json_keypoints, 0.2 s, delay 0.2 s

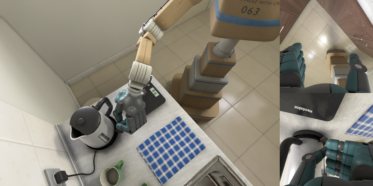R 660 -550 102, 58 -25 -78, 47 88 7, 0, tips 0 -1 180, 43 9 145, 14 9 145, -14 9 145, -43 9 145. L 653 241 99, 0 0 -100, 0 -100 0, 156, tips 0 97 180, 43 -93 183, 14 -93 183, -14 -93 183, -43 -93 183. Camera 813 -415 758, -44 -11 -89, -17 98 -4
{"right": {"points": [590.5, -520.0, 195.2, 654.9, -558.3, 100.9, 664.3, -540.8, 102.3], "thumb": [0.0, -0.5, 180.2], "index": [42.7, 9.4, 145.3], "middle": [14.2, 9.4, 145.3], "ring": [-14.2, 9.4, 145.3], "little": [-42.7, 9.4, 145.3]}, "left": {"points": [653.6, 241.1, 218.9, 653.4, 153.2, 98.7, 653.3, 329.6, 99.1], "thumb": [0.0, 96.6, 180.2], "index": [42.7, -93.4, 183.4], "middle": [14.2, -93.4, 183.4], "ring": [-14.2, -93.4, 183.4], "little": [-42.7, -93.4, 183.4]}}

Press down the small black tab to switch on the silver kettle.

{"right": {"points": [591.0, -527.4, 168.5, 655.5, -565.8, 74.4, 665.0, -548.2, 75.8], "thumb": [0.0, -0.6, 179.9], "index": [42.7, 9.8, 146.0], "middle": [14.2, 9.2, 144.6], "ring": [-14.2, 9.2, 144.6], "little": [-42.7, 9.8, 145.9]}, "left": {"points": [653.6, 241.2, 218.8, 653.4, 153.3, 98.5, 653.3, 329.7, 99.0]}}
